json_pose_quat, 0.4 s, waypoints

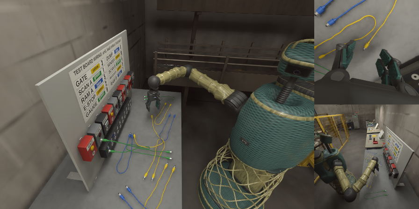R 560 -557 110, 0 -6 -100, 100 -2 1, 67. Base. Camera 969 320 831, -37 -72 -58, -90 44 2
{"arm": {"position": [0.560, -0.557, 0.110], "rotation": [0.024, 0.713, 0.701, -0.021], "gripper": 0.067}, "base": [0.000, 0.000, 0.000]}

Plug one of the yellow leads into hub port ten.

{"arm": {"position": [0.555, -0.562, 0.101], "rotation": [0.025, 0.715, 0.698, -0.025]}}
